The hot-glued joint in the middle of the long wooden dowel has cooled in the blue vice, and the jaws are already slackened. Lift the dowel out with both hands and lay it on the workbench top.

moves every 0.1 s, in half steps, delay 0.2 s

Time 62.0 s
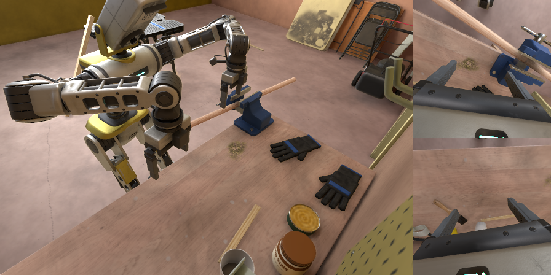C542 R483620354500600500555500583110e412577356 L531631448500600500555500583110e527586519

hold
R499502509500506500500 L501500503500496500500
R499504522500514500500 L499502506501490503500
R497506545500530500500 L498504515500480504500
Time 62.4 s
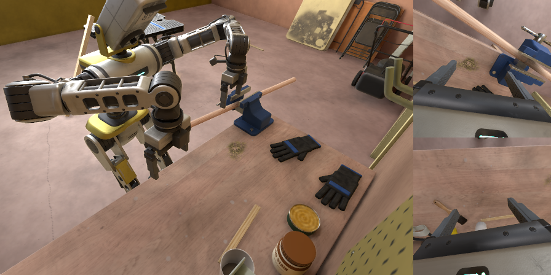C542 R483620354500600500556500583110e412577356 L531631448500600500555500584110e527586519

R495510569500546500500 L496508523499470506500
R492512586500558500500 L496510528499462509500
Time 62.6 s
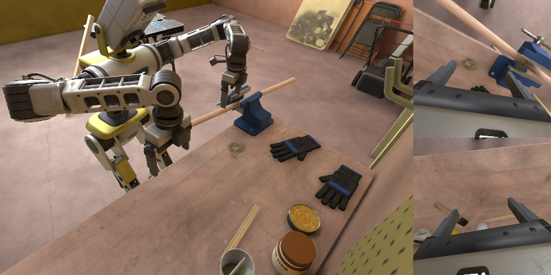C542 R483620356500600500559500580110e412577356 L531631448499600500552500585110e527586519

R493514593500564500490e501472519 L496510530499458509490
R495518594500566500500e505468524 L495512529499458509500
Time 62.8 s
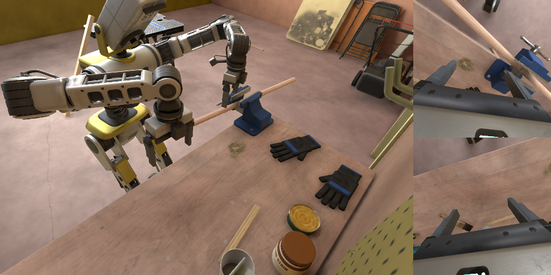C542 R482622366500600500576500565110e411575357 L530632451496600499539502592110e527587522

R494518595501566498489e510468527 L495512529498458511489
R492520595503566499500e513468530 L496514528500458512500
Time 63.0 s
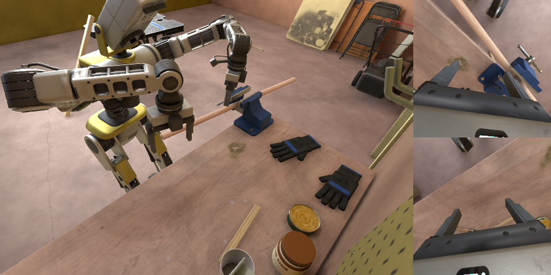C542 R481624377500600499590500544100e411572359 L530633455493600498523503597100e526588526

R492522595502566501489e519466536 L496514528501458510489
R493524593500566500500e523464541 L497514526499458509500
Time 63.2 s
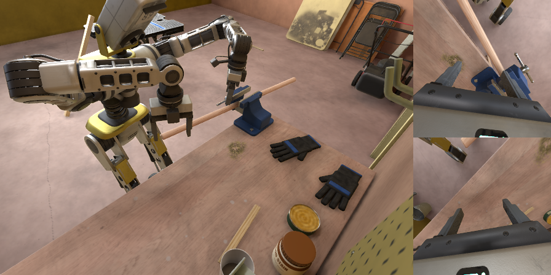C542 R481625385500600499596500527089e412569362 L529634457490599497511504599089e526590530

R493526593501566498490e526464547 L498516527499456509490
R494530591503566499500e529466554 L498520524499456509500
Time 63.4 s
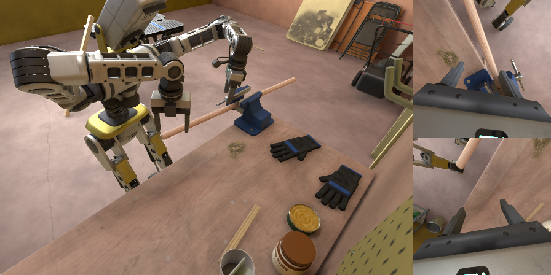C542 R480628395500600500600500502078e414565366 L529636460487599495494504600078e525591534

R495536589502566501500 L497522521498458511500
R495540580500562500500 L497524517499460509500
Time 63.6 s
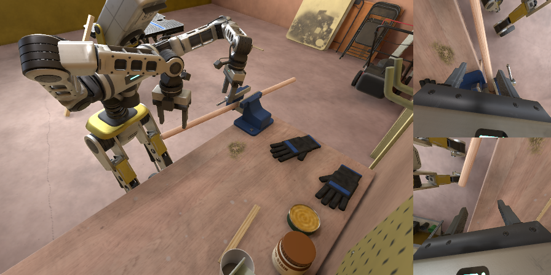C542 R479632408500600500596500471068e417561371 L529638464484598492473504596068e524592538

R495544569501556498500 L498524512499464509500
R494544550503548499500 L499520506500470507500
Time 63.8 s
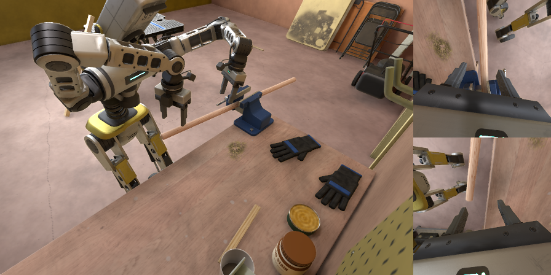C542 R478636418499600500586500448068e421557378 L528641466482598488458503591068e523595542

R497538529500536500497 L499516502501478505497
R499528513500522500497 L500512500501486503497
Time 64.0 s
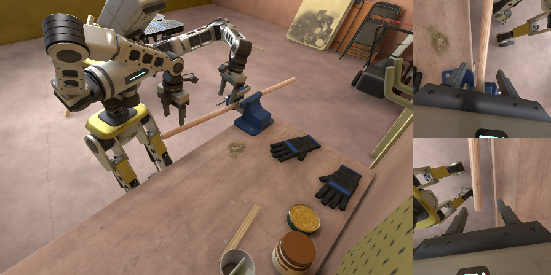C542 R477641425500600500573500432068e425555384 L528644467480597486446502584068e522597544

R500516504501512498500e506496513 L500506500499492502497
Re500496507 L500502500500498500497
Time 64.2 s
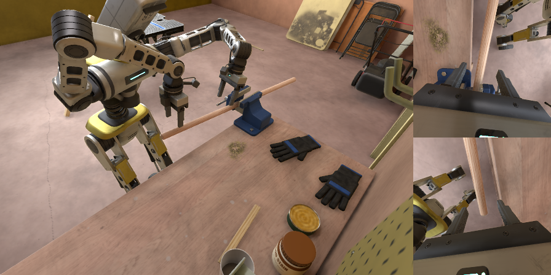C542 R477644427500600499566500425066e428554388 L528645467480597485441500581068e522598545

R500500500 L500500500500500500497
L500500500
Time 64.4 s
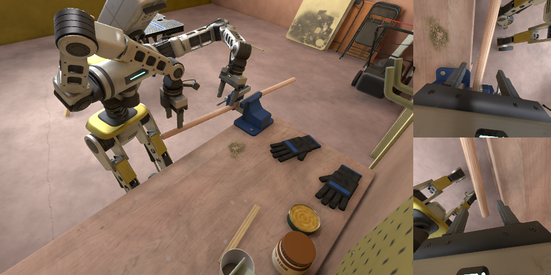C542 R477646427500600500562500421065e428553390 L528646467480597484438500578065e522598546

hold
R500500500
hold
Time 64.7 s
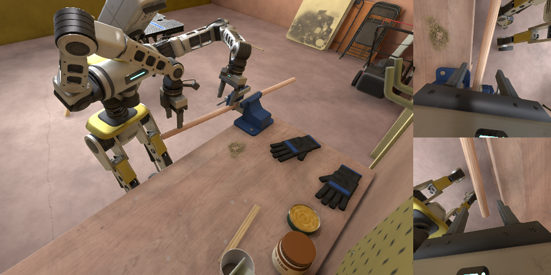C542 R477646427500600500562500422065e428553390 L528646467480597484438500579065e522598546

hold
R500514500 L500512500
R500528500500500500493 L500528500500500500493e499500502
R500542500 L500542500
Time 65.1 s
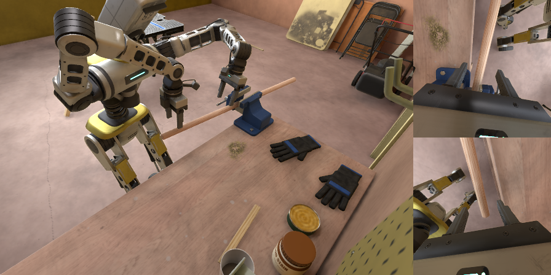C542 R477646427500600500562500422065e428553390 L528646467480597484438500579065e522598546

R500550500500500500490 L500550500500500500488
R500546500 L499548502
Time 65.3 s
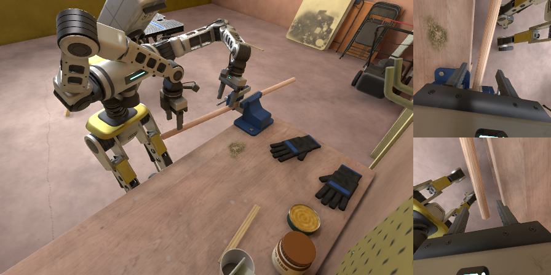C542 R477649427500600500562500422058e430554390 L528649467480597484438500578060e522598546

R500536500 L500536500
R500522500 L500520500
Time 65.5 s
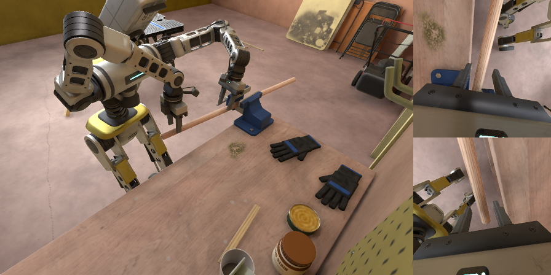C542 R477655427500600500562500422048e433555391 L528654467480597484438500579048e522600546

R500510500 L500508500
hold
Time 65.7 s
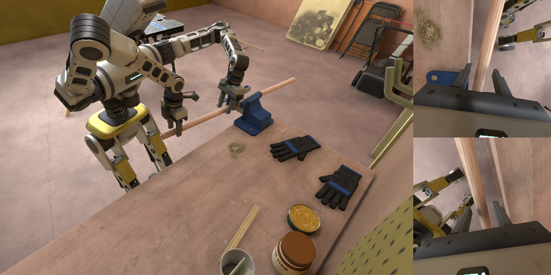C542 R477659427500600500562500422048e436557392 L528658467479597484438500578048e523601546

L500502500
R500500500500500500460 L500500500500500500460
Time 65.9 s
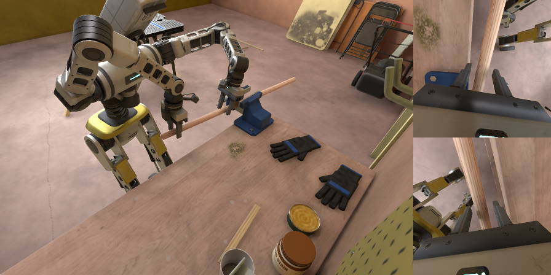C542 R477660427500600500562500422048e436557392 L528659467480597484438500579048e523601546

R500500500500500500460 L500500500500500500460
R500498500500500500467 L500500500500500500470
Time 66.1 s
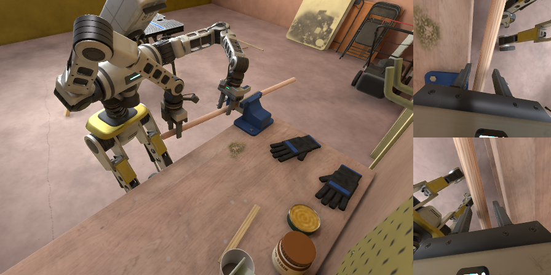C542 R477660427500600500562500422048e436557393 L528660467480597484438500578048e523602546

hold
hold
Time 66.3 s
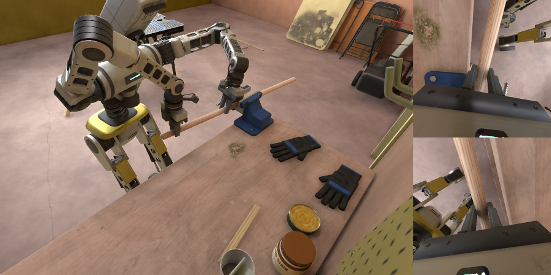C542 R477660427500600500562500422024e436557392 L528660467480597484438500578024e523602546

R500500500
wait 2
R506498494 L501498498500498500500
R510494487500496500500 L505494496500496500500
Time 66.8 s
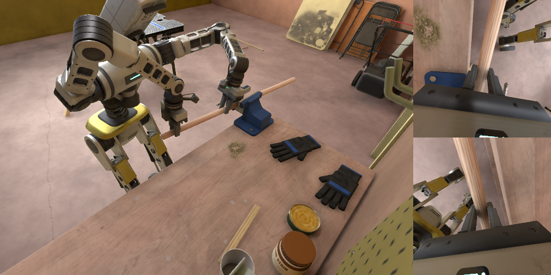C542 R477660427500600500562500422024e436557393 L528660467479597484438500578024e523602546

R520492477500492500500 L509490492500492500500
R528490468500490500500 L512488486501490498500
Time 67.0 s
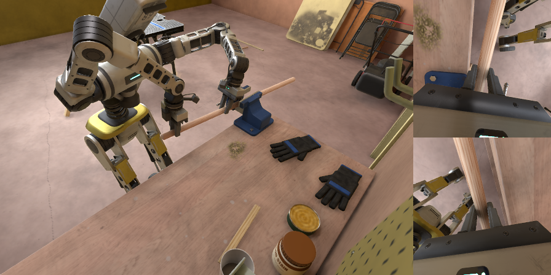C542 R478660427500600500563500422024e436557392 L528659467479596483437500578024e523602546

R532488465500490500500 L513486485501488498500
R531484467500490500500e498510480 L512482486501490498500
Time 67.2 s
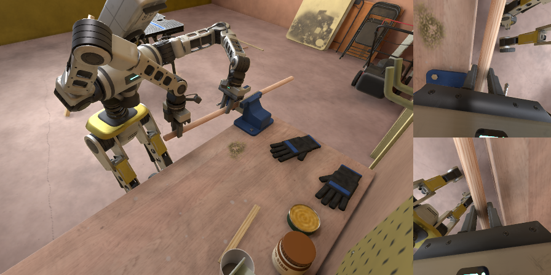C542 R481659424500600500566500425024e436558390 L529658466480596483434500575024e523601546

R523474476500492500500e491502488 L510472490501492498500
R512464486e485494489 L506462494501496498500
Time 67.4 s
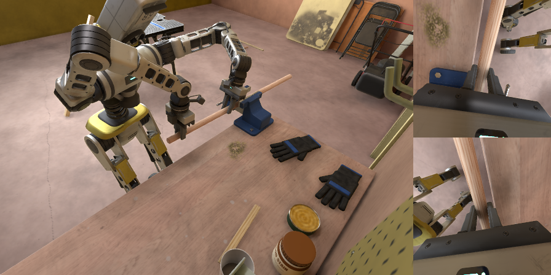C542 R484657420500600500569500428024e436560387 L531657464480596482431499572024e523601544

R506450494e478488494 L503448499
R501440498500500500500e474484497 L500440500
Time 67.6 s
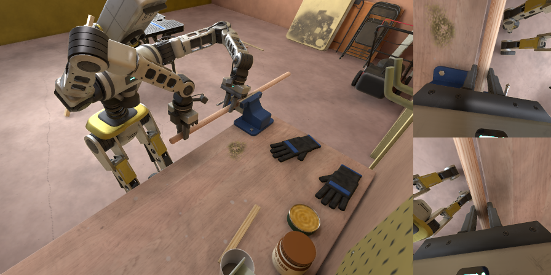C542 R486654418500600500571500430024e435560385 L532654463481596481429499570024e524600543

R500440500e473486498 L499438502
R500446500e478488499 L500442500
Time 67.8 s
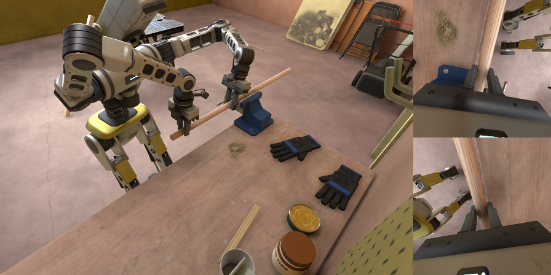C542 R487648417500600500572500430024e433559384 L532648463481596481428500570024e523598543

R500464500e485492498 L500462500
R500482500e493494500 L500480500
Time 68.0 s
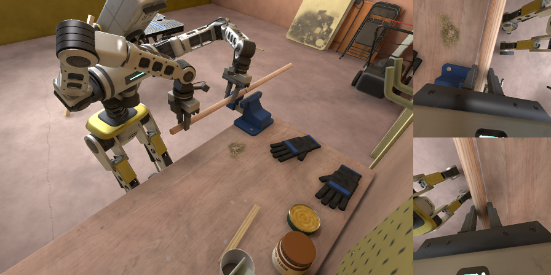C542 R487641417500600500572500430024e430557384 L532641463481596481428500570024e523596543

R500494500
hold
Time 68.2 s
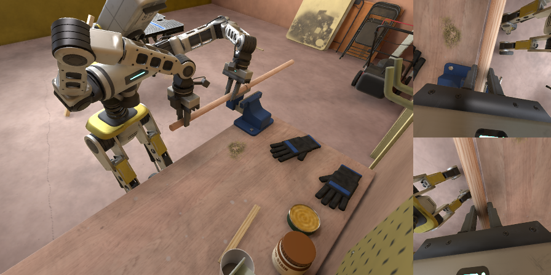C542 R487638417500600500572500430024e428556384 L532637463481596481429500570024e523594542

L500498500
hold
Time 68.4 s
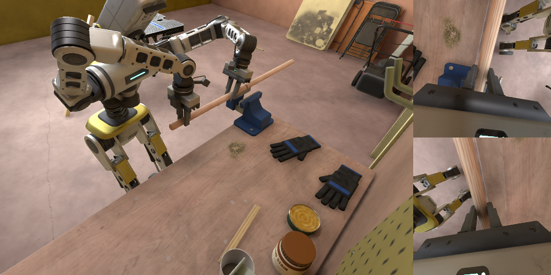C542 R487637417500600500572500430024e428556384 L532637463481596481429500570024e523594542

R499502497 L498498499
R494502490 L493498492
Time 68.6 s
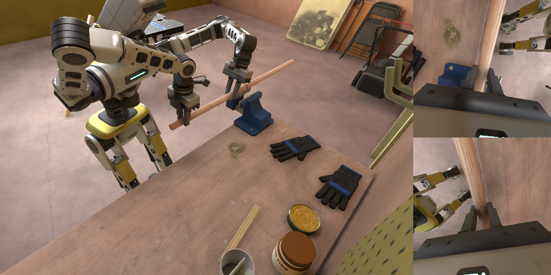C542 R487637417500600500572500430024e428556384 L532637463481596481429500570024e523594542

R485500478500502500500 L487498479501502498500
R473500459 L476498457
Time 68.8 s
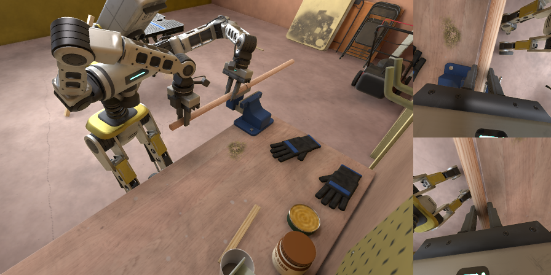C542 R487638417500600500572500430024e428556384 L532637463481597481428500570024e523594542

R460500440500504500500e452512452 L464500438501504498500
R450500426500504500500e439532426 L455498421501504498500e513472434
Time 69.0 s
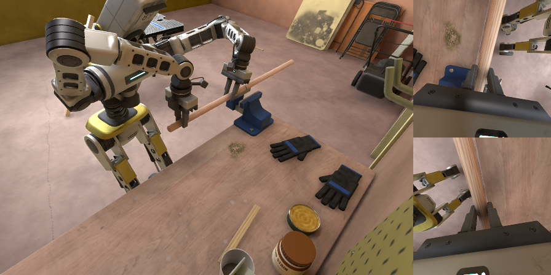C542 R485638414500600500571500430024e426556382 L530637459482597482429500570024e523593540

R445500415500504500500e429544418 L451498412501504498500e511470421
R444500413500504500500e424552424 L449498408501504498500e508474414
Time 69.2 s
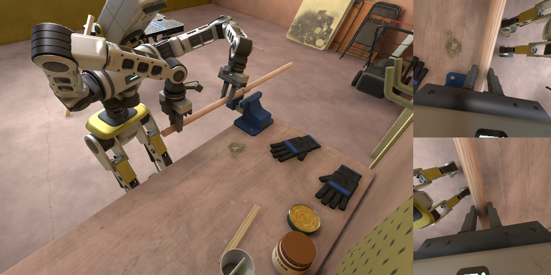C542 R480638406500600500571500429024e421557377 L525637452481597482430500571024e525591535

R443500414499504502500e421562429 L449500408500504500500e503478410
R441500413499506502500e418564442 L449500408500506500500e497482408
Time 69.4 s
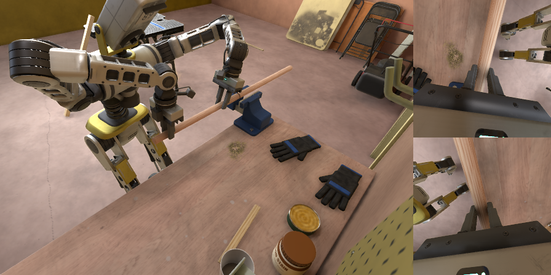C542 R474638397500600500570500428024e413562368 L520637442481597482430500572024e526588526

R443500414e418564453 L449498408e492484405
R444500413500504500500e420566463 L449498408499504497500e485488406
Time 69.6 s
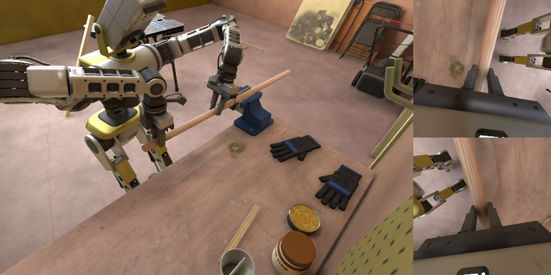C542 R469638390500600500569500428024e404569360 L516637434481597482431499573024e527585516

R444500413500504500500e422560476 L449498408499504497500e479492405
R443500414500506500500e427562483 L449498408501504498500e473496406
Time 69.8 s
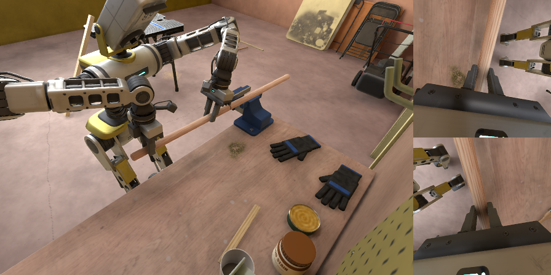C542 R461638378500600500568500427024e395576355 L508637421480597483432499574024e526584505

R443500414e435566488 L451498409500506500500e466498407
R444500413499506502500 L451500409
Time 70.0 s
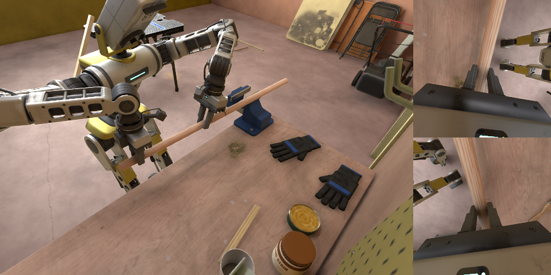C542 R455638368501600500567500426024e386583352 L503637411480597483433499574024e524583494

R444500413 L449500408498504499500
R443502414500506500500 L451500409499506497500
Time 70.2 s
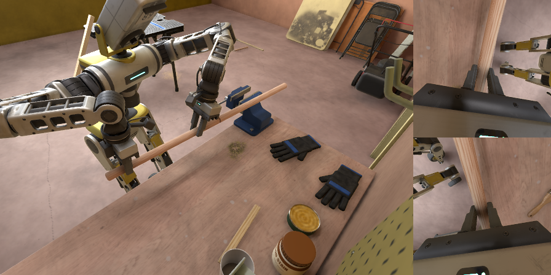C542 R448638359500600500566500425024e379591350 L497637401480597484434499575024e520583484

R443506414500506500500 L451504409
R447524419499506502500 L454522416499504497500
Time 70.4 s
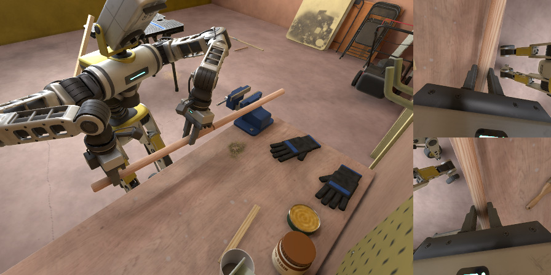C542 R442638349500600500565500424024e373597350 L491637391480597484435499576024e515584473

R454546428 L460544424498504499500
R463570444 L470570439498504499500
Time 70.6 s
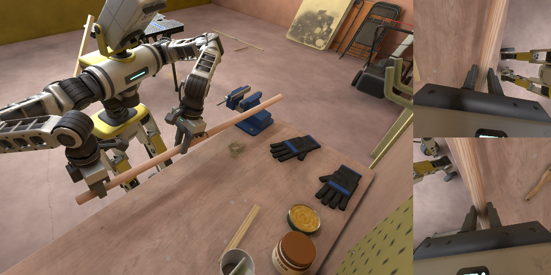C542 R436639340501600500564499423024e368602351 L485638381480597484436499577024e508586463

R473588459499504502500 L479586456499504497500
R484596475 L489594475
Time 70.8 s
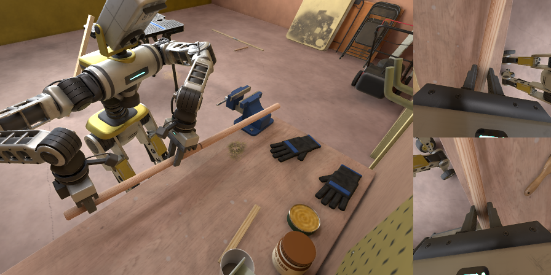C542 R431645332500600500563500423024e364607352 L481645373479597484437499578024e501591455

R493596489 L495594488
R498584496 L500584496
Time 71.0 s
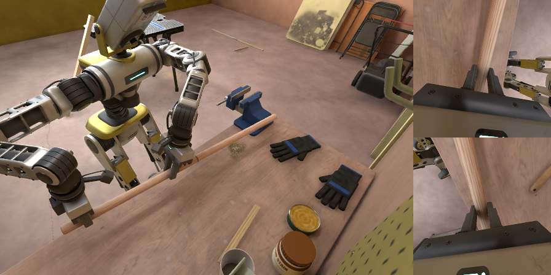C542 R429655329501600500563500422024e362611353 L479655368479597485438499578024e497598450

R498570499 L502568501
R500548500501502503500 L502546501
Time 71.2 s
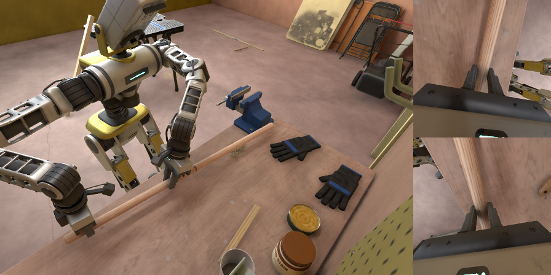C542 R428664328501600500563499422024e360613354 L478663368479597485438499578024e496604448

R500530500 L503528502
R500514500 L503514502
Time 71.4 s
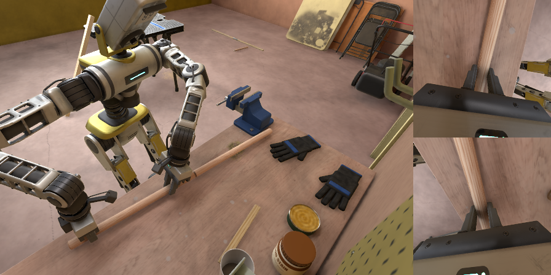C542 R428671328501600500563499422024e360614354 L478671367479597484438499578024e496608447

R500506500 L502506501
hold
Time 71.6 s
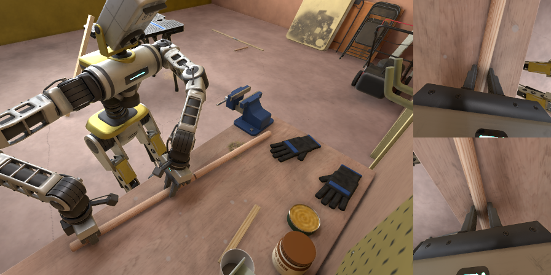C542 R428675328501600500563500422024e360614353 L478675368479597485438499578024e496610447

hold
R500502500502502501531 L503502499498502499531
hold
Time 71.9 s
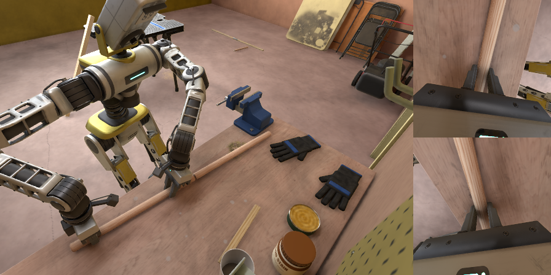C542 R428676328501600500563499422024e361614353 L478675368479597484438499578024e496610447

hold
R500498500499502502500
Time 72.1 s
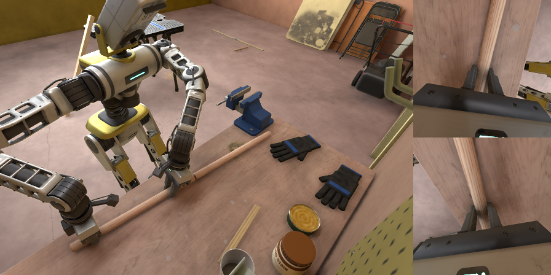C542 R428676328501600500563499422036e361614353 L478675368479597484438499578026e496610447

R499490502 L502492501
R500476500500500500500 L504476505
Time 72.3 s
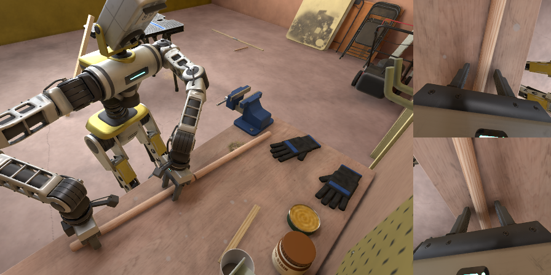C542 R428676328500600500562500422055e361614353 L478675368479597484438500579055e496610447

R500452500500500500537 L511452509500500500537
R500424500500500500500 L516426512
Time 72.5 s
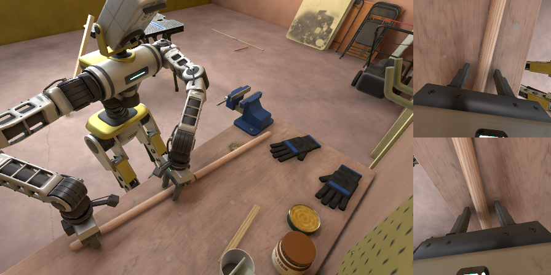C542 R428676328500600500562500421055e361614353 L478675368479597484438500579055e496610447

R500406500500500500540 L519410515500500500540
R500400500500500500525 L518404517
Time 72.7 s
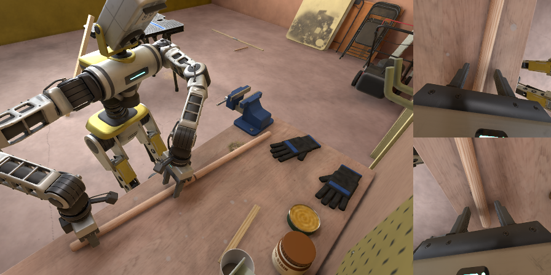C542 R428670328500600500562500421055e361614353 L480670368480597484438500579070e498607449

R500416500 L517418514
R500442500 L511444509
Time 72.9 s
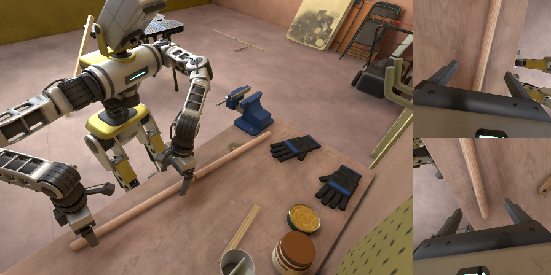C542 R428660328500600500562500421095e361613353 L482660370480597484438500579110e500601451

R500468500 L507470504
hold
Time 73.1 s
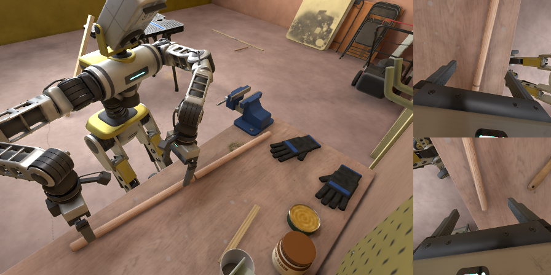C542 R428650328500600500562499421110e362611353 L484650372480597484438500579110e501597453

hold
hold
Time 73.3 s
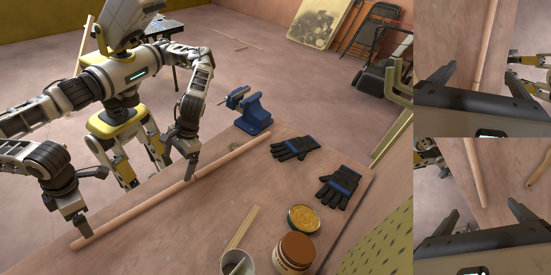C542 R428646328500600500562500421110e363610352 L484647372480597484438500579110e501595453

hold
L500500500
